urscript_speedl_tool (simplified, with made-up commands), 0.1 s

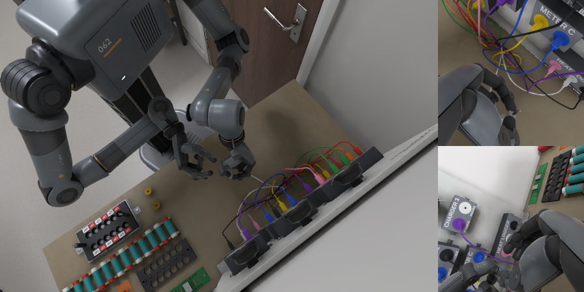R -84 720 189, 93 5 -35, -34 41 -85, 24, tips 16 27 123, 25 67 124, 6 68 124, -13 40 67. L -25 740 161, -48 72 -51, -80 -60 -10, 0, tips 16 -34 107, 25 -54 109, 6 -45 64, -14 -43 57. Base. Camera 911, -7 94 33, 100 8 0

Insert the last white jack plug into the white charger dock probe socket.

right: speedl(in_tool([0.000, 0.000, 0.000, 0.00, 0.00, 0.00]), a=5)
right: rq_move(191)
right: set_thumb([0.000, 0.000, 0.000])
right: set_index([0.000, 0.000, 0.000])
right: set_middle([0.000, 0.000, 0.000])
right: set_ring([0.000, 0.000, 0.000])
left: speedl(in_tool([0.009, 0.003, -0.004, 0.10, 0.09, -0.21]), a=5)
left: rq_move(255)
left: set_thumb([0.000, 0.000, 0.000])
left: set_index([0.000, 0.000, 0.000])
left: set_middle([0.000, 0.000, 0.000])
left: set_ring([0.000, 0.000, 0.000])
set_base([0.000, 0.000, 0.00])
